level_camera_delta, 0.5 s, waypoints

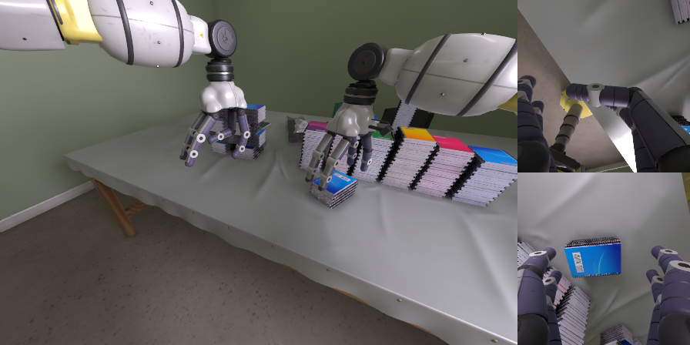R 292 340 549, -1 100 -2, -85 -1 -53, 202, tips 29 -117 235, 29 116 235, -29 116 235, -29 -116 235. L -119 287 606, -1 100 -2, 81 2 59, 77, tips 29 -46 180, 29 -149 218, -29 -149 218, -29 15 235. Camera 474, 0 53 85, 100 0 0

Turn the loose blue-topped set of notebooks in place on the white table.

R510517526502491499500 L552548519500458499499t500499500i500500500m500500500r500478491
